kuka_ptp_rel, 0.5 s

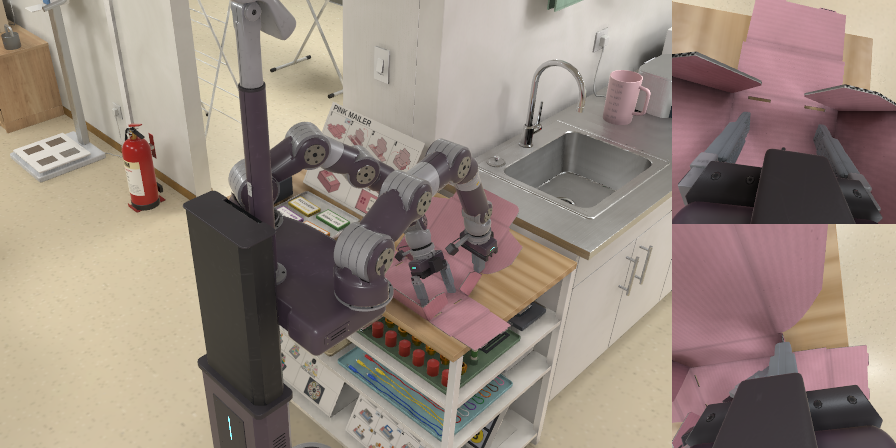R joints -7 64 9 77 1 16 8, 580 -127 95, 23 3 -97, -3 -100 -4, 0. L joints -20 62 49 38 57 34 -122, 471 -77 20, -2 -50 -87, -100 5 0, 92. Torso joints 842. Base. Camera -845 -1092 1393, 56 61 -57, 73 -68 -1

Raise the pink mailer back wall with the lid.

R: PTP_REL {A1 -1.30, A2 -6.33, A3 4.71, A4 10.13, A5 0.16, A6 -4.52, A7 0.84}
R: GRIP(0.2)
L: PTP_REL {A1 0.03, A2 0.13, A3 -0.12, A4 -0.05, A5 -0.07, A6 0.06, A7 0.07}
L: GRIP(91.8)
